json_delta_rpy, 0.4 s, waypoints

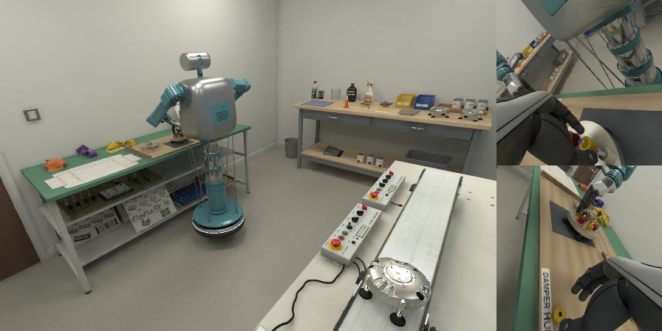R 298 -293 70, 0 0 -100, 65 76 0, 38, tips 15 20 124, 24 74 126, 6 73 125. L 393 31 90, 0 0 -100, 64 77 0, 17, tips 15 -25 125, 15 -69 126, 7 -43 73. Base. Camera -1534 1245 739, 62 -67 -41, -75 -66 -4

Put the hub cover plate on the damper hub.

{"right": {"position": {"x": 0.0, "y": 0.0, "z": 0.1}, "grip": 0.39, "thumb": {"thumb_x": 0.1, "thumb_y": 0.4, "thumb_z": 0.5}, "index": {"index_x": 0.0, "index_y": -0.1, "index_z": 0.0}, "middle": {"middle_x": 0.7, "middle_y": 0.2, "middle_z": -0.2}}, "left": {"position": {"x": 15.6, "y": 23.5, "z": 28.6}, "rotation": {"roll": 0.1, "pitch": 0.1, "yaw": 10.1}, "grip": 0.33, "thumb": {"thumb_x": 0.0, "thumb_y": 10.0, "thumb_z": 0.0}, "index": {"index_x": 0.0, "index_y": -9.5, "index_z": 0.0}, "middle": {"middle_x": 0.0, "middle_y": -0.1, "middle_z": 1.1}}}
